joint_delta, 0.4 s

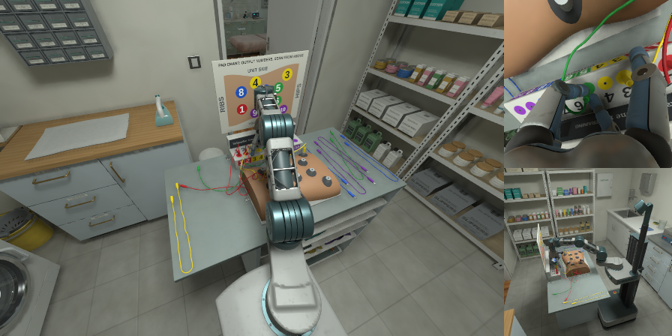R joints 20 -6 48 51 17 81 -55, 692 -219 981, -3 -4 -100, 92 40 -4, 5, tips 0 -12 157, 98 0 156, 0 12 157, -97 0 156. Torso joints 596. Base. Camera 15 133 1570, 65 -27 -71, -38 -93 0

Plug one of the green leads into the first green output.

R502503506513473483523495t500521486i500500500m500468477r500500500 B500500500
